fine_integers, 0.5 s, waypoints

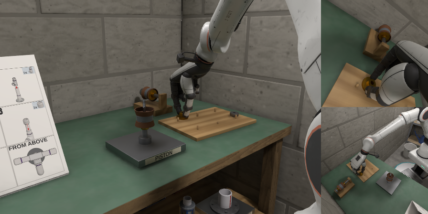R 783 -113 799, 1 0 -100, 99 17 1, 6, tips 22 47 176, 22 86 178, 9 62 105, -14 57 93, -30 56 84. Base. Camera -91 280 1095, 90 -32 -28, -34 -94 -1
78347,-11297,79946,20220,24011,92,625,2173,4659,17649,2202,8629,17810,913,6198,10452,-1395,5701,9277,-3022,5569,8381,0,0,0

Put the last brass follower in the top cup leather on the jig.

77908,-10868,86699,20219,24009,94,0,2248,5887,17307,2399,7388,17462,922,6123,9647,-1379,5736,8471,-2922,5716,7688,2,1,0
